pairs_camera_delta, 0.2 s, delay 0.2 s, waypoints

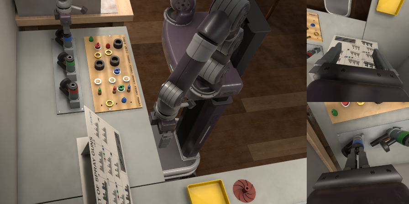R -420 -350 1557, -15 55 82, 22 83 -51, 12. L 21 101 1101, -15 55 82, 22 83 -52, 94. Base. Camera 1315, 15 -55 -82

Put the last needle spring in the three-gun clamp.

R: position x=+0 y=+3 z=+4 rotation rx=-0.1 ry=+0.0 rz=-0.1 grip=-4 | L: position x=+0 y=+0 z=+0 rotation rx=+0.3 ry=+0.0 rz=+0.1 | base forward=+0 left=+0 turn_left=+0.0
